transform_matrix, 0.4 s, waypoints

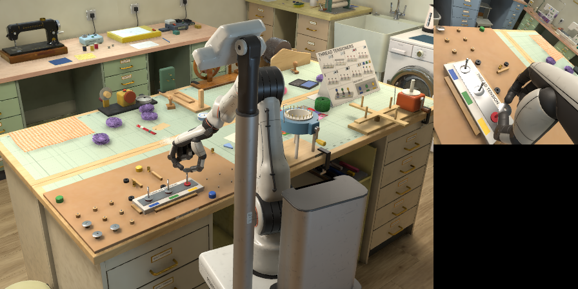R 584 64 95, -8 9 -99, 73 69 0, 12, tips 24 43 155, 25 87 157, 9 64 89, -14 61 80, -31 60 72. Base. Camera -973 645 1042, 81 -37 -45, -41 -91 0
matrix: -0.683 0.726 -0.084 0.584 0.721 0.688 0.088 0.064 0.122 -0.001 -0.993 0.095; gripper: 0.012; thumb: 0.024 0.043 0.155; index: 0.025 0.087 0.157; middle: 0.009 0.064 0.089; ring: -0.014 0.061 0.080; little: -0.031 0.060 0.072
base: 0.000 0.000 0.000

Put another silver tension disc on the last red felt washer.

matrix: -0.686 0.723 -0.087 0.583 0.716 0.691 0.094 0.064 0.128 0.002 -0.992 0.083; gripper: 0.000; thumb: 0.025 0.053 0.151; index: 0.026 0.079 0.153; middle: 0.009 0.063 0.090; ring: -0.014 0.062 0.079; little: -0.030 0.059 0.073
